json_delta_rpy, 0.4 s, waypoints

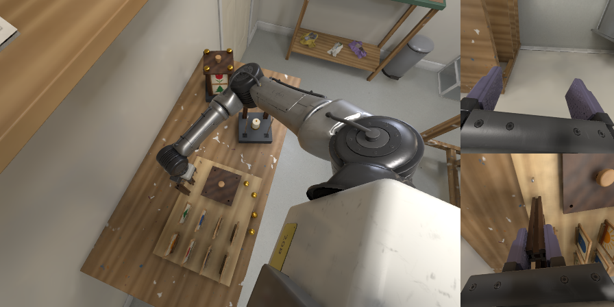R 431 -133 157, 0 0 -100, -99 -13 0, 21. L 279 518 287, 0 0 -100, 0 100 0, 94. Base. Head -62 68. Camera 186 -50 862, 17 -33 -93, -89 -46 0

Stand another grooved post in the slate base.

{"right": {"position": {"x": -2.3, "y": -4.5, "z": 53.0}, "grip": 0.00}, "left": {"position": {"x": -0.1, "y": 0.2, "z": 0.1}}, "base": {"forward": -0.1, "left": -0.1, "turn_left": 0.0}}
